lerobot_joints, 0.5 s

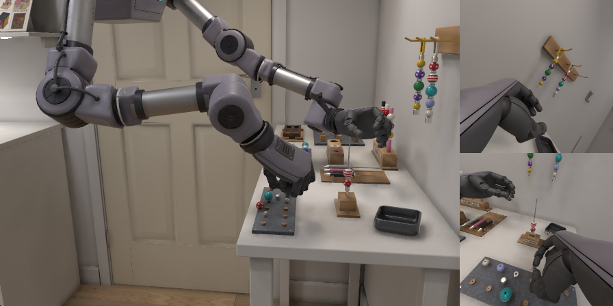R joints -5 28 103 46 -60 15, 456 -333 51, -5 43 -90, 100 -5 -7, 0, tips 15 36 109, 22 55 110, 5 43 69, -12 41 61, -27 38 55. L joints 42 -17 27 100 -43 -51, 619 -186 142, 0 -98 -19, -95 6 -29, 21, tips 15 -29 125, 22 -65 126, 5 -65 125, -12 -65 122, -32 -65 109. Torso joints 620. Base. Camera 481 -1140 338, -17 95 -25, 99 17 -2
{"right_j1.pos": -5.4, "right_j2.pos": 28.5, "right_j3.pos": 103.4, "right_j4.pos": 45.7, "right_j5.pos": -59.6, "right_j6.pos": 14.7, "right_grip.pos": 0, "right_thumb_x.pos": 15.0, "right_thumb_y.pos": 36.1, "right_thumb_z.pos": 108.8, "right_index_x.pos": 21.5, "right_index_y.pos": 54.7, "right_index_z.pos": 109.9, "right_middle_x.pos": 5.0, "right_middle_y.pos": 43.5, "right_middle_z.pos": 68.5, "right_ring_x.pos": -11.5, "right_ring_y.pos": 41.2, "right_ring_z.pos": 60.6, "right_little_x.pos": -27.3, "right_little_y.pos": 38.4, "right_little_z.pos": 55.5, "left_j1.pos": 41.9, "left_j2.pos": -17.5, "left_j3.pos": 27.0, "left_j4.pos": 100.3, "left_j5.pos": -43.1, "left_j6.pos": -50.9, "left_grip.pos": 22, "left_thumb_x.pos": 15.3, "left_thumb_y.pos": -29.0, "left_thumb_z.pos": 124.7, "left_index_x.pos": 22.0, "left_index_y.pos": -64.8, "left_index_z.pos": 125.5, "left_middle_x.pos": 5.0, "left_middle_y.pos": -64.7, "left_middle_z.pos": 125.4, "left_ring_x.pos": -12.4, "left_ring_y.pos": -65.1, "left_ring_z.pos": 121.8, "left_little_x.pos": -31.9, "left_little_y.pos": -65.2, "left_little_z.pos": 109.3, "t1.pos": 620.5, "forward.pos": 0.0, "left.pos": 0.0, "turn_left.pos": 0.0}

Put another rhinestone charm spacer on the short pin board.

{"right_j1.pos": -5.7, "right_j2.pos": 26.8, "right_j3.pos": 99.4, "right_j4.pos": 46.1, "right_j5.pos": -56.7, "right_j6.pos": 10.7, "right_grip.pos": 0, "right_thumb_x.pos": 16.1, "right_thumb_y.pos": 40.0, "right_thumb_z.pos": 107.0, "right_index_x.pos": 21.6, "right_index_y.pos": 50.9, "right_index_z.pos": 107.8, "right_middle_x.pos": 5.0, "right_middle_y.pos": 43.5, "right_middle_z.pos": 68.7, "right_ring_x.pos": -11.4, "right_ring_y.pos": 40.7, "right_ring_z.pos": 60.9, "right_little_x.pos": -27.1, "right_little_y.pos": 38.5, "right_little_z.pos": 55.5, "left_j1.pos": 41.9, "left_j2.pos": -17.5, "left_j3.pos": 27.0, "left_j4.pos": 100.3, "left_j5.pos": -43.1, "left_j6.pos": -50.9, "left_grip.pos": 21, "left_thumb_x.pos": 15.3, "left_thumb_y.pos": -29.9, "left_thumb_z.pos": 124.2, "left_index_x.pos": 22.0, "left_index_y.pos": -64.7, "left_index_z.pos": 125.1, "left_middle_x.pos": 5.0, "left_middle_y.pos": -64.8, "left_middle_z.pos": 125.4, "left_ring_x.pos": -12.6, "left_ring_y.pos": -65.1, "left_ring_z.pos": 121.8, "left_little_x.pos": -31.8, "left_little_y.pos": -65.5, "left_little_z.pos": 109.3, "t1.pos": 620.5, "forward.pos": 0.0, "left.pos": -0.1, "turn_left.pos": 0.0}
